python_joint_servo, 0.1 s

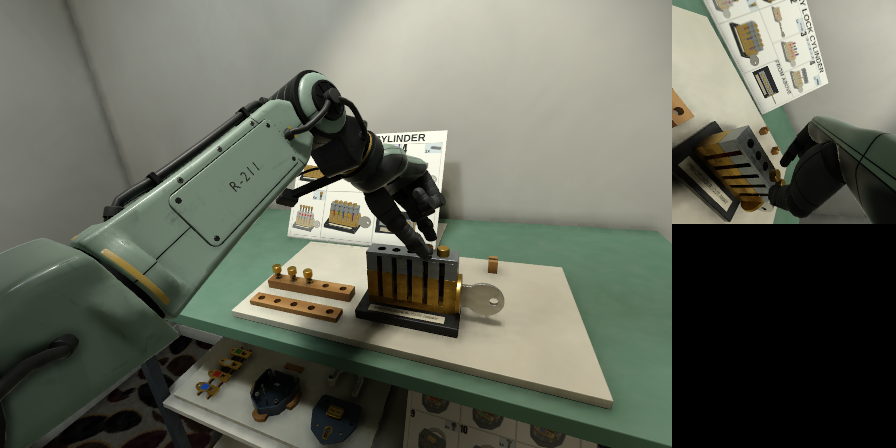R joints -17 -11 122 -21 -65 -16, 528 51 150, 27 -45 -85, 91 42 7, 18, tips 20 30 148, 21 82 150, 8 53 79, -14 50 72. Torso joints 772. Camera 155 -201 358, 58 73 -36, 75 -65 -10
arm.servo_j([-0.303, -0.184, 2.126, -0.373, -1.141, -0.287])
arm.gripper.move(0.018)
arm.move_thumb(0.020, 0.030, 0.148)
arm.move_index(0.021, 0.082, 0.150)
arm.move_middle(0.008, 0.053, 0.079)
arm.move_ring(-0.014, 0.050, 0.072)
torso.move(0.772)

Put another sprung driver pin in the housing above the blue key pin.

arm.servo_j([-0.343, -0.175, 2.164, -0.395, -1.199, -0.269])
arm.gripper.move(0.024)
arm.move_thumb(0.020, 0.026, 0.148)
arm.move_index(0.020, 0.086, 0.150)
arm.move_middle(0.008, 0.052, 0.088)
arm.move_ring(-0.014, 0.049, 0.078)
